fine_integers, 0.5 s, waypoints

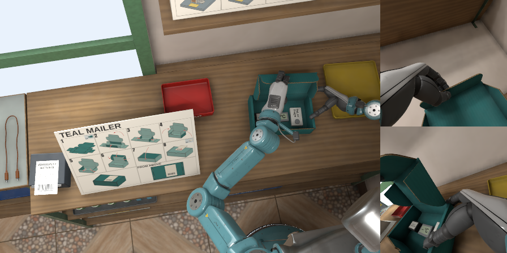R 599 -96 858, -12 94 -32, 98 6 -20, 92, tips 19 -7 125, 21 100 126, 4 100 125. L 630 16 1019, 62 -49 -61, -67 8 -74, 4, tips 15 -40 123, 20 -57 124, 5 -61 124. Base. Camera 160 400 2196, 30 -5 -95, -17 -99 0
59869,-9592,85810,-14594,-13443,-8199,9206,1918,-684,12471,2110,10010,12604,403,10035,12486,63000,1555,101948,-15496,21162,-12464,378,1511,-4009,12286,2042,-5720,12420,522,-6053,12428,0,0,0

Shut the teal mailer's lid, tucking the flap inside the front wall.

59814,-9606,85707,-14579,-13499,-8206,9185,1518,-784,12371,2108,10223,12500,402,10041,12479,60839,-1319,104498,-15933,22647,-9462,3049,1489,-2281,12458,2103,-7084,12494,449,-7214,12508,-9,2,0
